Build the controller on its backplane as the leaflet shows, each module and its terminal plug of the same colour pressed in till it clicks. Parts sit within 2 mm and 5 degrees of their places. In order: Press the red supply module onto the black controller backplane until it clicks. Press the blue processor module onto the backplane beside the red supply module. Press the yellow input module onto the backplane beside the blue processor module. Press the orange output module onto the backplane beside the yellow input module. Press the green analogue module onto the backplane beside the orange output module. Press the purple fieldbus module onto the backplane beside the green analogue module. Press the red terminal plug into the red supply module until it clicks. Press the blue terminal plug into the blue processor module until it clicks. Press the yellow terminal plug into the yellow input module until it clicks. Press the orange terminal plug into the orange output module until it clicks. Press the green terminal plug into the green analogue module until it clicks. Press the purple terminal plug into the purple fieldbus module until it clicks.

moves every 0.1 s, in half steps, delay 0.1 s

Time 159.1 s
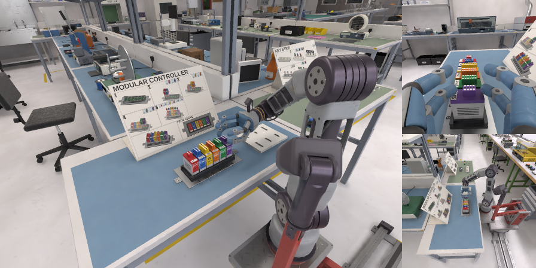C533 R515602405419512442442501582048t518468647i518532646m482530646r482470646e573540365

R506482506503500497500t500493500i500508500m500509500r500491500
R514470514506498492500t500490500i500511500m500511500r500489500
R524460521511498486500t500491500i500510500m500510500r500491500
R537448531516498479500
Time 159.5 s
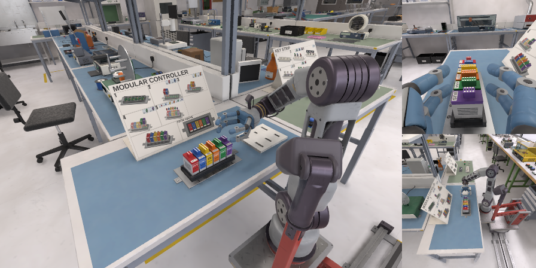C533 R517597407420517442441501581064t518460647i518540647m482540647r482460646e574540361

R545444534517498475500
R547448530517500475500
R540458523516502476500
R528468514511502483500
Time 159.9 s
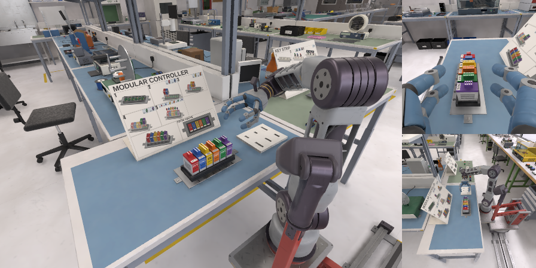C533 R526587414425538446441500581073t518456647i518544646m482544647r482456647e574540357

R518480510508502489500
hold
hold
R500502500
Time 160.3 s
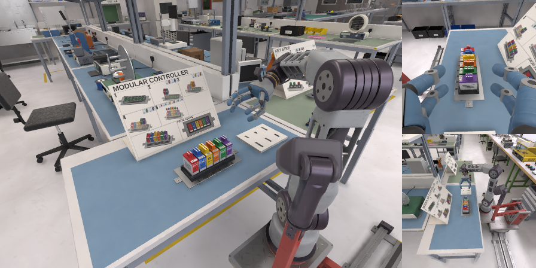C533 R529584415427546449442500582073t518456647i518544646m482544647r482456647e574540355

hold
hold
R500500500
hold
